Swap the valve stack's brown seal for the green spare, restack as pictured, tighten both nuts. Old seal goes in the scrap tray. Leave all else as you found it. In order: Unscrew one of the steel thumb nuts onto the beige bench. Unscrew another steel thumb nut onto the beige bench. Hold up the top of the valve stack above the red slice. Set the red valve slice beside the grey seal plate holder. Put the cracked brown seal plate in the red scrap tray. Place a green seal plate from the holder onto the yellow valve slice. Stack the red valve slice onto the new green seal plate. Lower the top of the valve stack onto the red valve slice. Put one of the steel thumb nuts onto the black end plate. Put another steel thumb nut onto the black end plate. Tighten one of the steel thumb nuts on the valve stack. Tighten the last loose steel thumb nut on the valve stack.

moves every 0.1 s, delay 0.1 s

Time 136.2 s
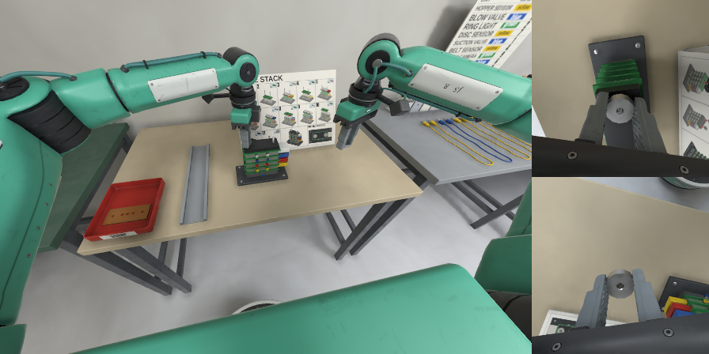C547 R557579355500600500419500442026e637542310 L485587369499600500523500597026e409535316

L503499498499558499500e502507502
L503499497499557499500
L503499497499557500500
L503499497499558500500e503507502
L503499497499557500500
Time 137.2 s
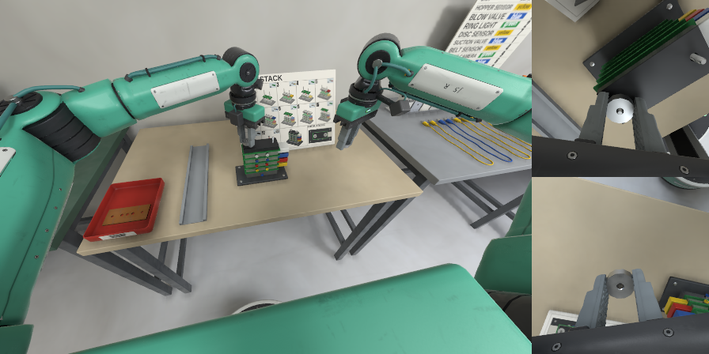C547 R556579354500600500419500442026e637542310 L485587370500600501580500440026e409541317

L501499497499501500500
hold
hold
L500499497500500500513
hold
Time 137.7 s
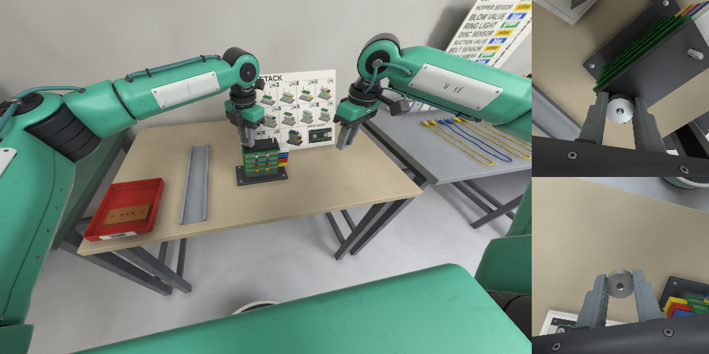C547 R556579354500600500419500442026e636542310 L485587370500600500578500438030e409541317

L500499498
hold
L500499499499486500500
R499499499 L499499498500462500500e503498501
L499499498500446500500
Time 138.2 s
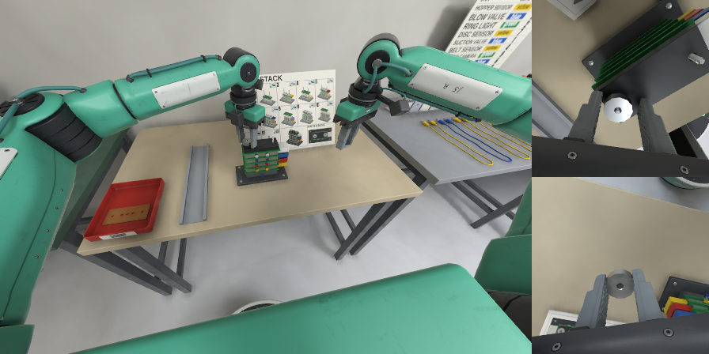C547 R556579355500600500419500442026e636542310 L485587369500600500587500450039e409541317

L499499499500440500500e503494500
L499500499500439500500
L499499499500439500500e501494499
L499498499500440500500
L499498499500439500500e502493499
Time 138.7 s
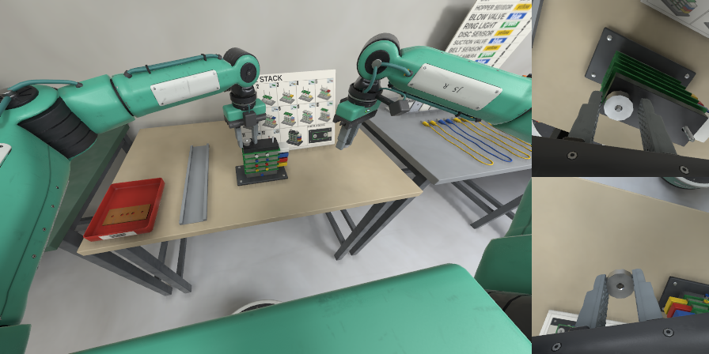C547 R556579355500600500419500442026e636542310 L485587369500600500583500555039e409538316

L499500498500440500500
L499499498500440500500
L499499499500439500500e502493499
L499499499500439500500
L500499499500440500500e503492499
